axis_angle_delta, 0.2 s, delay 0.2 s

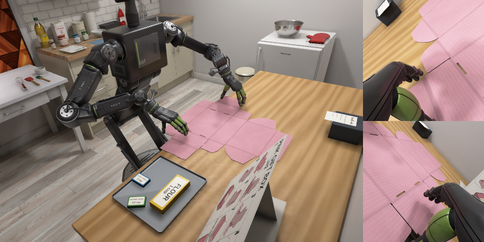R 398 -176 873, 20 7 -98, 91 36 21, 96, tips 15 -13 123, 21 106 124, 4 106 125, -13 107 122, -28 104 102. L 476 209 875, -10 0 -100, -100 -2 10, 96, tips 15 12 123, 21 -106 124, 5 -102 126, -13 -107 122, -28 -104 102. Base. Camera 1023 -828 1519, -56 62 -55, 78 63 -7

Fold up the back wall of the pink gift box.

right position: -0.1 -0.2 2.7; rotation: 0.20 -0.96 0.21 0.1; thumb: 0.0 0.1 0.0; index: 0.0 0.0 0.0; middle: 0.0 0.0 0.0; ring: 0.0 0.0 0.0; little: 0.0 0.0 0.0
left position: 0.2 0.3 2.8; rotation: -0.13 0.87 -0.47 0.1; thumb: 0.0 0.0 0.0; index: 0.0 0.0 0.0; middle: -0.1 -0.5 -0.1; ring: 0.0 0.0 0.0; little: 0.0 0.0 0.0
base: 0.0 0.0 0.0
